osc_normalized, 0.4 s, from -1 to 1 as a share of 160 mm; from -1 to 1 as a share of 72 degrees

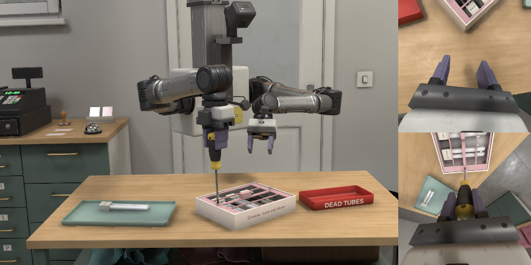R 657 -445 220, 0 0 -100, 99 15 0, 31. L 483 -138 126, 41 -50 -76, -77 -64 1, 56. Base. Camera 1667 -1161 496, -82 54 -19, 55 83 -3

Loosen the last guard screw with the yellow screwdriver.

[0.008, -0.005, 0.001, -0.005, 0.004, 0.650, 0.54, 0.000, 0.000, 0.000, 0.000, 0.000, 0.000, -0.20, 0.000, 0.000, 0.000]
